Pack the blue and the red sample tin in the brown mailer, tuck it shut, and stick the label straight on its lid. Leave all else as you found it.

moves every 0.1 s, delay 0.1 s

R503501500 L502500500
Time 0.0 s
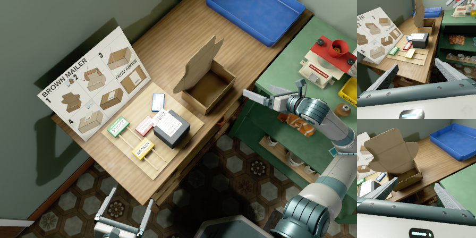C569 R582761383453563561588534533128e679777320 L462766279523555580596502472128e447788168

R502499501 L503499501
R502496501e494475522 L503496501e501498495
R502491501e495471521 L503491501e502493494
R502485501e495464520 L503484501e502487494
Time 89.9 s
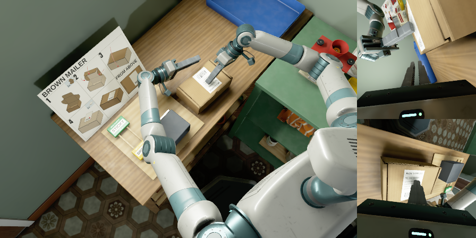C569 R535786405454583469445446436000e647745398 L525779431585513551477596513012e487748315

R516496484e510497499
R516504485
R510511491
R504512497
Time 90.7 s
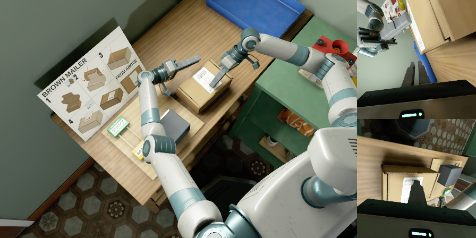C569 R539787401454583469445446436000e653744397 L525779431585514551477596513012e487748316

L496496497494496505500e481500490
L491493494490494508500
L489491491487492509503
L490492484484491511500
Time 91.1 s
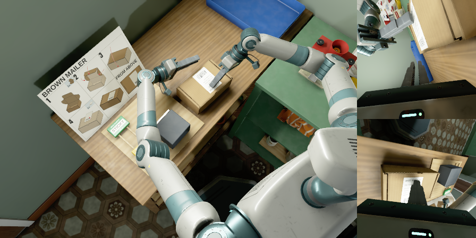C569 R539787401454583469445446437000e652744397 L522777430580525554469595502015e478749309

L494496477483490512494
L497500468483490512500
L499504461484490511500
L500507457484490511500
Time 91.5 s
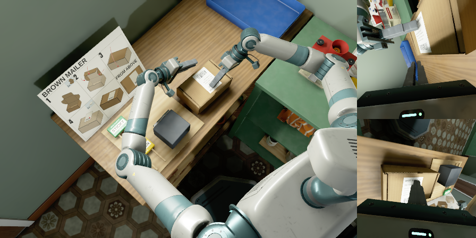C569 R539787401454583469445446436000e653744397 L520777423570544556458589482007e466746301

L500507456483490511493
L500507456483491512500
R501505500 L500508456482491511500
R501500500 L501510458483491511500e482477494
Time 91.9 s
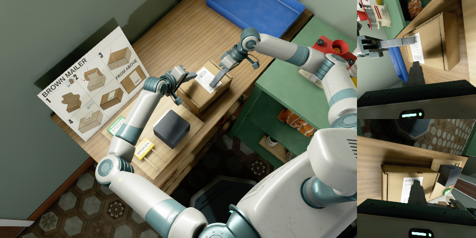C569 R539787401454583469445446436000e653744397 L520779408557563554451578461000e452737293

R499494498 L501511462485492509500e488482497
R491493491 L501515473489495507500
R484495483 L501518484
R485503483 L501518493497499502500
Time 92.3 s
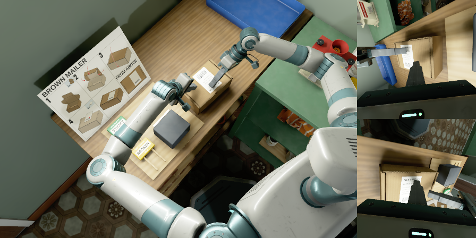C569 R537785400454583469445446436000e652744397 L519783397545575547448566446000e447730291

R492510489 L501517497
R498510497
L503506499
R500505502
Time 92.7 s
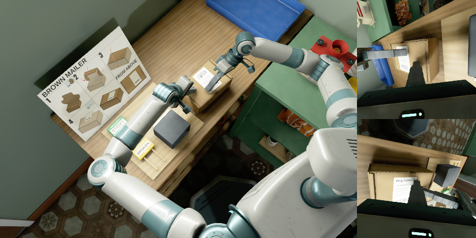C569 R534786396454583469445446436000e648746397 L519787396544576547447565445000e448732291

R498505504
R496505506
R494505508
hold
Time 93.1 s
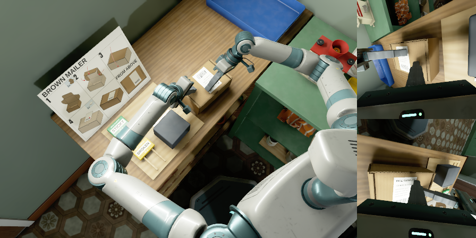C569 R534787397454583468445446437000e647746397 L519787396544576547447565445000e448732291

hold
hold
hold
R499498501 L504499499
R502493502 L507493499
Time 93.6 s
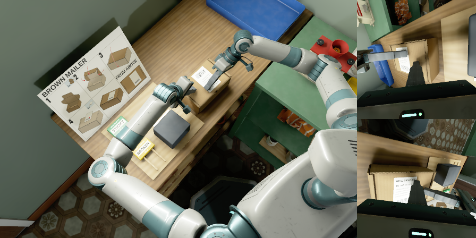C569 R533787397455583468445446437000e646746397 L519787396544576547447564445000e448732291

R510492509 L522493502
R521494518501499501500 L539494505
R530497525501498501500 L553498507e522506525
R531501526 L554501507
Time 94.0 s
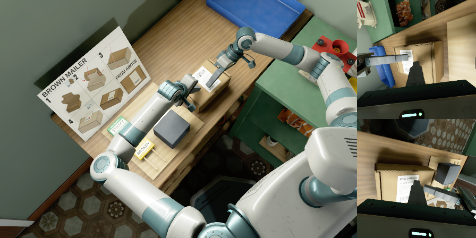C569 R536785401455583469445446436000e649744398 L526785397544577546447564444000e450732294

R522507520500498501500 L539508505
R511512510 L520513502
R504512503 L506513500
R501506499 L501507499
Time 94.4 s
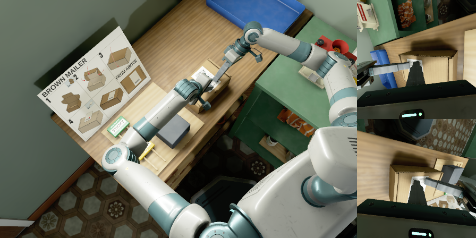C569 R543786408454583467447445435000e654742398 L538787399544577547447564444000e457735301

R501500499 L501501499
R500495501 L500495500
R494494507 L494493506
R487495513 L488494512
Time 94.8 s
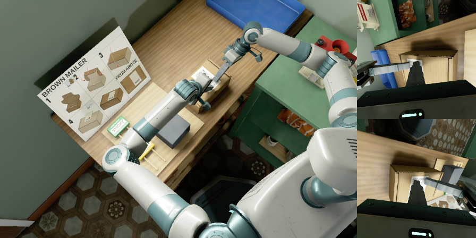C569 R543786408455583468447446435000e654742398 L537786399544577547447564444000e457735301

R488502511 L488503512
R493510506 L494511507
R499511502 L499512502
R502506500 L502507499
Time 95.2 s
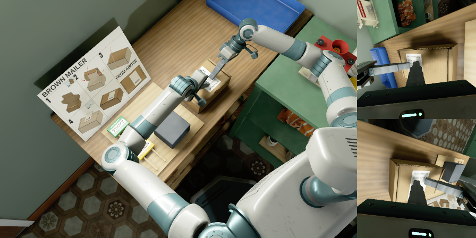C569 R539786411455583468447446435000e649742399 L534787403545576547447565445000e457734301

R502501500 L502501500
R500495502 L500495501e497494501
R494494508 L494493507e498491504
R487495514 L487495513e499491505
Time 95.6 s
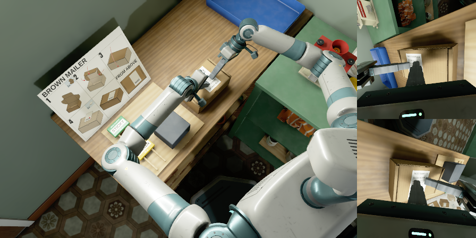C569 R539786412455583467447446435000e649742399 L533786403544577547447564444000e457734301

R488502512 L489503512e501497503
R493510507 L493511507
R499510502 L499511502
R501506500
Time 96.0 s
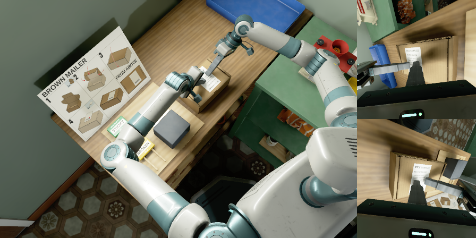C569 R535786415455583467447446435000e644742400 L529786407545576547447564445000e457732303

R501500500 L502501499
R500495501 L500495501
R493493507 L494493507
R487495513 L487495513
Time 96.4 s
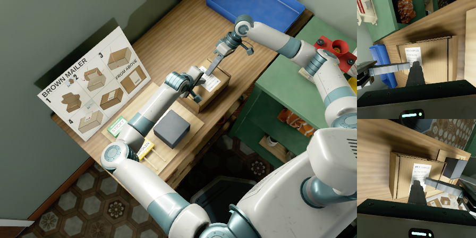C569 R535786416455583468447446435000e643742400 L529786407544577547447564444000e457732303

R488503512 L489503512
R494510507 L493511507
R499510502 L499511502
L501507499
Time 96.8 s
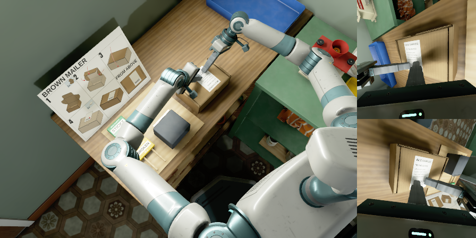C569 R531786419455583467447446435000e638742401 L525786411545576546447564444000e457731304

R502500500 L501501499
R501495501 L500495500
R495493507 L494494506
R489495512 L488495512
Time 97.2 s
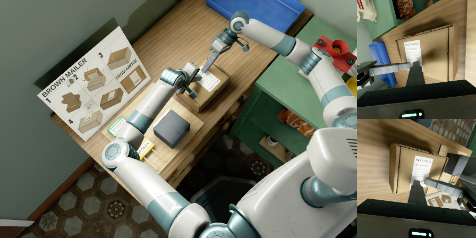C569 R530785420455583467447446435000e638742402 L525786411544577546447564444000e457731304

R489503511 L490503511
R493510506 L494510507e505503503
R499511502 L499511502e504504501
hold
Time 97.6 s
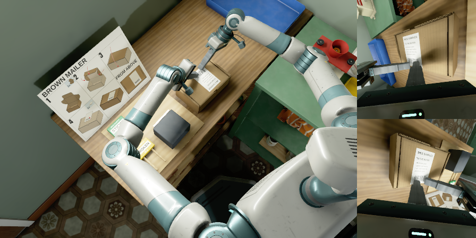C569 R527786423455583467447445435000e633741402 L522786414545576547448565445000e458730305

hold
hold
R502496500 L501497499
R503485501 L500485498
R511471504 L495471490
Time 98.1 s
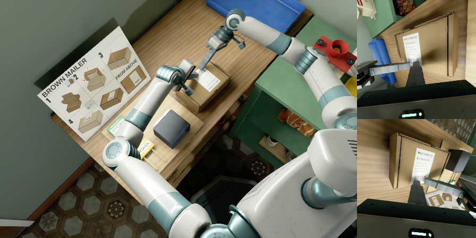C569 R527785423455583467447445435000e633741403 L522786414545576547447565445000e458730305

R521459507501500500530 L489458480500500500530
R533455511 L482455468
R539457514500500500540 L478456462500500500540e468479472
R541462517500500500540 L476460462500500500540e468479469
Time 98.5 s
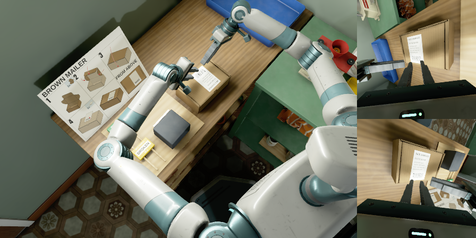C569 R534773426455583468447446434044e640734405 L517773408544576547448565444045e449723299

R539466518499500500540 L478464464500501500540
R532473514499500500530 L482472471499501500530
R525480510 L487479477
R515489505500500500500 L493488486
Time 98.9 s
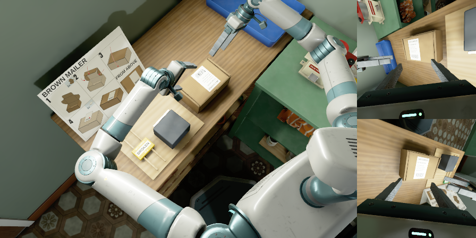C569 R544762431455583468447446435100e646729406 L510762397544576547447565445100e442718291

R508495503
hold
R502500500 L502500500500500500500
hold
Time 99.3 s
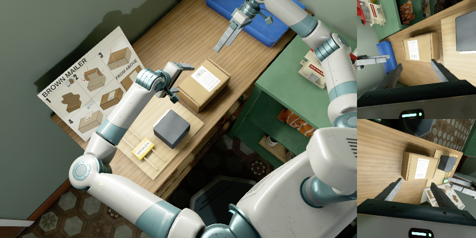C569 R548759432455583468447446435100e648728407 L508759394544577546447564444100e439716288

hold
hold
hold
hold
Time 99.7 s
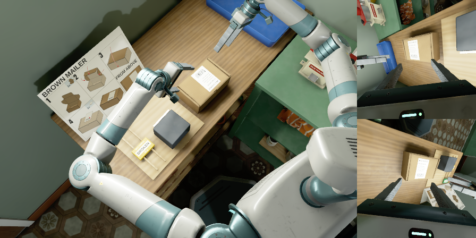C569 R548759432455583468447446435100e648728407 L508759394544577547447564444100e439716288

hold
hold
hold
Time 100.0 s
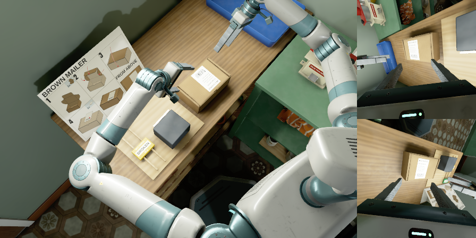C569 R548759432455583468447446435100e648728407 L508759394544577546447564444100e439716288

hold
L502500499
done
